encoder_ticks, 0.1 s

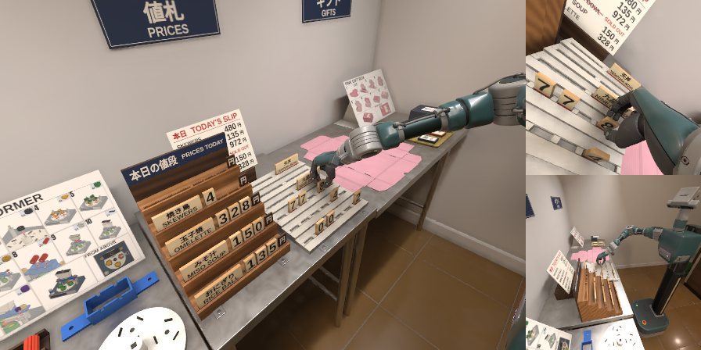R joints 77 65 -98 106 36 -46 67, 580 -257 38, 12 -1 -99, 99 0 12, 19, tips 15 30 124, 24 63 125, 6 64 125, -10 40 66, -22 39 59. Torso joints 694. Base. Camera 152 292 519, 68 -49 -54, -63 -77 -9
2919,2783,928,3255,2456,1527,2806,19,15,30,124,24,63,125,6,64,125,-10,40,66,-22,39,59,694,0,0,2048

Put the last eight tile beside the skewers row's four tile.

2917,2784,928,3255,2452,1528,2808,12,16,33,123,23,62,125,7,62,124,-10,41,65,-21,39,59,694,0,0,2048
